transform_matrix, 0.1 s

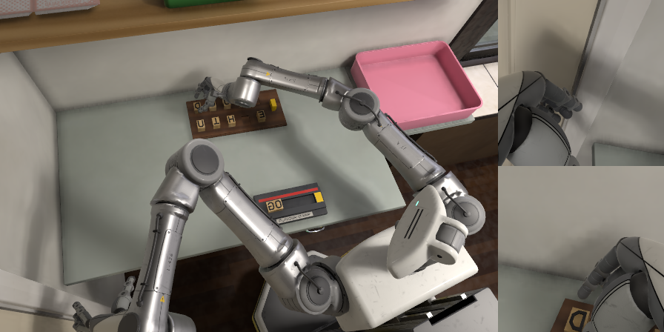R 794 237 66, 10 56 -82, 98 -19 -1, 27, tips 14 21 134, 16 81 136, 7 47 80, -11 44 71. L 269 655 236, 74 4 -67, 13 -99 8, 104, tips 9 10 133, 25 -112 135, 6 -113 135, -11 -113 131. Base. Camera 69 463 1137, 37 -24 -90, -41 -91 7
right matrix: 0.160 0.982 0.098 0.794 0.806 -0.187 0.562 0.237 0.571 -0.011 -0.821 0.066; gripper: 0.027; thumb: 0.014 0.021 0.134; index: 0.016 0.081 0.136; middle: 0.007 0.047 0.080; ring: -0.011 0.044 0.071
left matrix: 0.658 0.132 0.741 0.269 0.150 -0.988 0.043 0.655 0.738 0.083 -0.670 0.236; gripper: 0.104; thumb: 0.009 0.010 0.133; index: 0.025 -0.112 0.135; middle: 0.006 -0.113 0.135; ring: -0.011 -0.113 0.131
base: 0.000 0.000 0.000

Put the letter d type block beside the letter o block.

right matrix: 0.158 0.981 0.110 0.797 0.801 -0.192 0.567 0.238 0.578 -0.001 -0.816 0.064; ring: -0.011 0.044 0.072
left matrix: 0.658 0.132 0.742 0.268 0.150 -0.988 0.043 0.654 0.738 0.083 -0.669 0.236
